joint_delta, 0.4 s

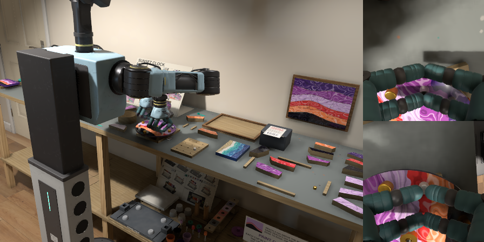R joints 85 33 -106 112 -100 77 95, 380 -86 39, -2 -4 -100, -97 25 1, 2, tips 19 -8 108, 19 10 108, -19 5 107, -19 -5 107. L joints 88 23 -109 91 -92 70 50, 462 60 38, 1 -1 -100, 94 -33 1, 0, tips 19 7 109, 19 -6 108, -19 -6 106, -19 6 105. Torso joints 728. Base. Camera -676 -919 649, 77 52 -38, 57 -82 4

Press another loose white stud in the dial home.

R493499497492497493495498t500508495i500488492m500491493r500509493 L493493497486499498494500t500499499i500501498m500500502r500500502 T498 B500500500
